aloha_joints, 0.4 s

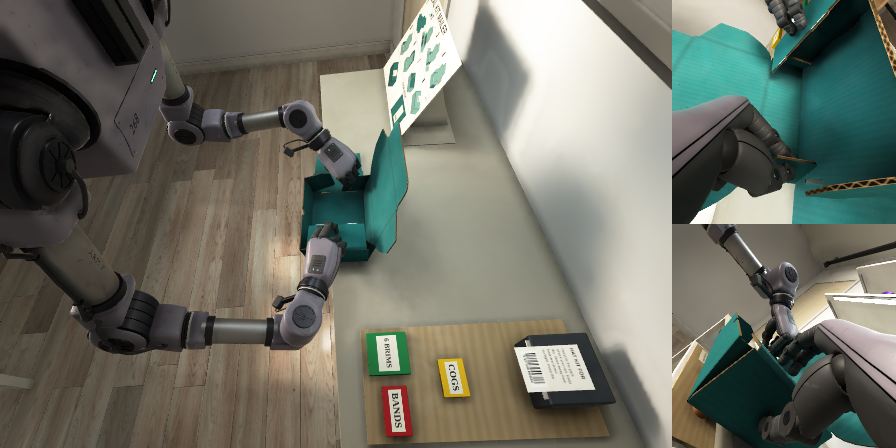R joints -15 10 86 -82 69 58, 350 -89 861, 38 61 -69, 5 73 68, 60, tips 15 9 124, 24 86 125, 5 82 125, -11 40 64, -27 38 58. L joints -13 4 108 -144 58 105, 408 108 849, 37 8 -93, -46 88 -11, 0, tips 13 -41 123, 21 -50 125, 5 -45 62, -12 -43 56, -28 -40 51. Torso joints 673. Base. Camera 389 -488 1559, -3 55 -83, 99 -6 -8
[-0.224, 0.075, 1.883, -2.511, 1.020, 1.832, 0.00, 0.013, -0.041, 0.123, 0.021, -0.050, 0.125, 0.005, -0.045, 0.062, -0.012, -0.043, 0.056, -0.028, -0.040, 0.051, -0.263, 0.172, 1.495, -1.426, 1.211, 1.010, 0.63, 0.015, 0.009, 0.124, 0.024, 0.086, 0.125, 0.005, 0.082, 0.125, -0.011, 0.040, 0.064, -0.027, 0.038, 0.058, 0.673, 0.000, 0.000, 0.000]

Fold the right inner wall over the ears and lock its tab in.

[-0.271, 0.045, 1.867, -2.525, 0.915, 1.895, 0.00, 0.023, -0.072, 0.107, 0.019, -0.015, 0.104, 0.005, -0.045, 0.062, -0.012, -0.043, 0.056, -0.027, -0.040, 0.051, -0.256, 0.167, 1.455, -1.363, 1.237, 0.968, 0.61, 0.015, 0.011, 0.125, 0.024, 0.086, 0.126, 0.005, 0.083, 0.125, -0.011, 0.040, 0.066, -0.027, 0.038, 0.059, 0.672, 0.000, 0.000, 0.000]
